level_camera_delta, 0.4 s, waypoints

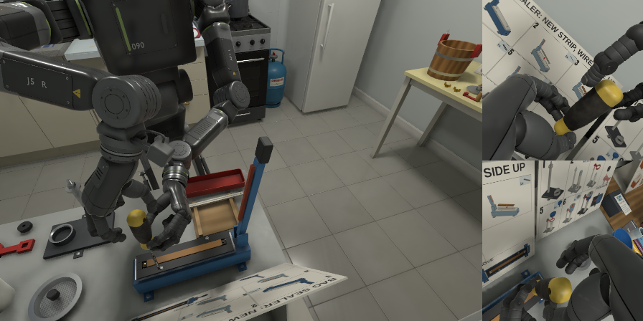R -200 377 252, 13 98 11, -72 18 -68, 52, tips 15 13 124, 24 80 125, 6 81 126, -10 41 66, -21 40 60. L -196 451 257, -56 21 -80, -82 -1 57, 19, tips 14 -31 124, 24 -65 125, 6 -65 125, -10 -43 56, -22 -42 51. Base. Camera 659, -1 68 74, 100 1 0

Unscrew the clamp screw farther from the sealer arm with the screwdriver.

R501500502501571500500t500500500i500500501r500500500l500500500 L500499500500500500485t503482494i499509497m500509497r500500500l500500500 B500500500
